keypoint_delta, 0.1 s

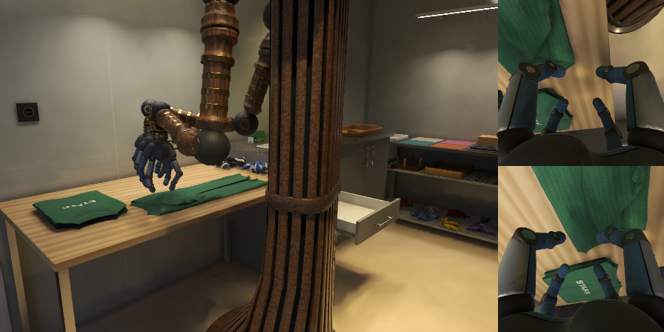R -444 377 1532, -7 100 -1, -36 -3 -93, 85, tips 0 -52 179, 52 0 179, 0 52 179, -51 0 179. L -352 378 1329, -7 100 -1, 97 7 -25, 86, tips 0 52 179, 52 0 179, 0 -54 179, -50 0 179. Base. Camera 1319, 0 22 98, 100 0 0

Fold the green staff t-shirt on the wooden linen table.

R484512498488498487520501514t500512500i494500500m500491500r505500500 L500511515488499512519504490t500490497i483500495m500518495r515500495 B500500500
